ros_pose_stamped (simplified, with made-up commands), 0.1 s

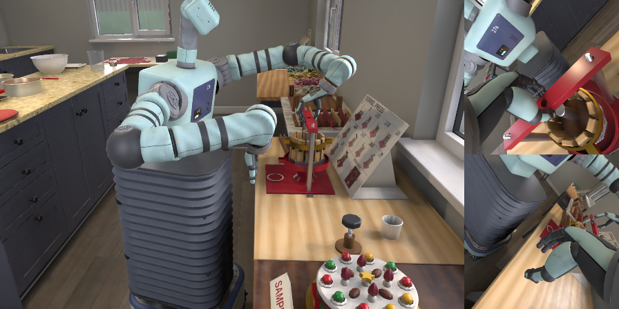R 379 -299 200, -1 0 -100, -26 96 0, 44, tips 13 11 105, 20 67 106, 6 68 106. L 469 121 241, 0 1 -100, 97 26 0, 25, tips 13 -21 105, 20 -58 105, 6 -58 105. Base. Camera 618 -1143 629, -30 87 -39, 95 32 -2
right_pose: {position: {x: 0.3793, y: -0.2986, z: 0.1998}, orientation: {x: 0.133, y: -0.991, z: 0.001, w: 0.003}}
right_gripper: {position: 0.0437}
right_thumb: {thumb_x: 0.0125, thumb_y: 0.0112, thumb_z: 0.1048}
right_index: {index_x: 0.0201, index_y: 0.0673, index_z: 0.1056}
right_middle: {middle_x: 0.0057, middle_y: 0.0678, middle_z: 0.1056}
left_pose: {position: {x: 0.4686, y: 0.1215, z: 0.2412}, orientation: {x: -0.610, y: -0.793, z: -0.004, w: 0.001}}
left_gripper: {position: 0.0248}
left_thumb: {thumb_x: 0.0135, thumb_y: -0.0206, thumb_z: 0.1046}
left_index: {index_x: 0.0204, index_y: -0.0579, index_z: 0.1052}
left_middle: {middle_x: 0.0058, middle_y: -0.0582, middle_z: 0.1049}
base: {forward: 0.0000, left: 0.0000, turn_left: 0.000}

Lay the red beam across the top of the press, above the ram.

right_gripper: {position: 0.0438}
right_thumb: {thumb_x: 0.0126, thumb_y: 0.0107, thumb_z: 0.1048}
right_index: {index_x: 0.0200, index_y: 0.0674, index_z: 0.1055}
right_middle: {middle_x: 0.0057, middle_y: 0.0680, middle_z: 0.1056}
left_pose: {position: {x: 0.4681, y: 0.1215, z: 0.2404}, orientation: {x: -0.610, y: -0.793, z: -0.004, w: 0.001}}
left_gripper: {position: 0.0097}
left_thumb: {thumb_x: 0.0150, thumb_y: -0.0352, thumb_z: 0.1010}
left_index: {index_x: 0.0192, index_y: -0.0506, index_z: 0.1034}
left_middle: {middle_x: 0.0050, middle_y: -0.0518, middle_z: 0.1028}
base: {forward: -0.0001, left: 0.0001, turn_left: 0.000}
